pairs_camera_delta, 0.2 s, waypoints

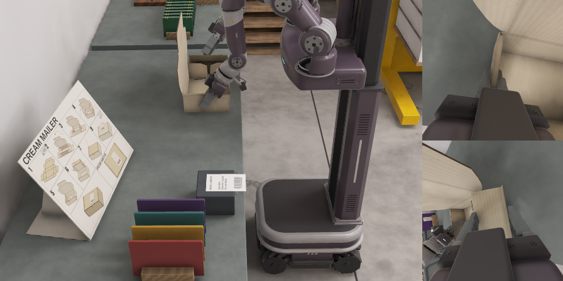R -18 -356 2214, -55 83 5, 6 -2 100, 68. L -27 -136 2016, -53 68 51, 3 -59 81, 13. Base. Camera 1103, -3 -81 -58

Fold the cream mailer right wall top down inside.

R: position x=-1 y=+4 z=+1 rotation rx=-0.8 ry=+0.0 rz=+0.0 | L: position x=+0 y=+2 z=+1 rotation rx=+0.0 ry=+0.0 rz=-0.1 grip=-13 | base forward=+0 left=+0 turn_left=+0.0
